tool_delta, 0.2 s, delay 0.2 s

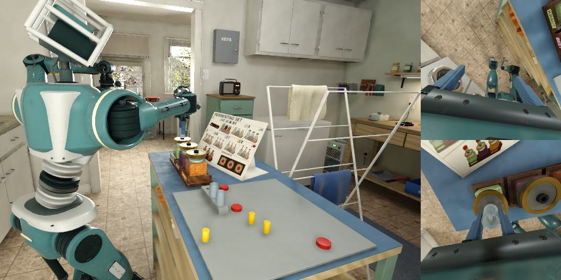R -142 287 1261, 0 100 0, 36 1 -93, 32. L -493 182 1178, 0 100 0, 87 0 -49, 110. Base. Camera 469, 1 25 97, 100 -3 0

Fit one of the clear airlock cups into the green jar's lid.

R501500497500500500520 L500500500 B500500500
